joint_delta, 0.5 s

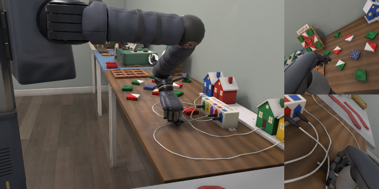R joints 88 20 -123 91 -95 94 -1, 471 -193 -3, 1 -3 -100, -26 -97 2, 0, tips 17 38 106, 19 52 108, 7 44 65, -10 40 59, -21 40 53. L joints 41 58 -14 118 58 -97 31, 506 343 256, 0 0 -100, -100 0 0, 96, tips 15 12 123, 21 -106 124, 4 -106 125, -13 -107 122, -28 -104 102. Torso joints 685. Camera -151 -888 412, 53 79 -30, 83 -55 2

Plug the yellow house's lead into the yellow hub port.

R525520516598522522570500t503521486i504481486m500501497r500501498l500501498
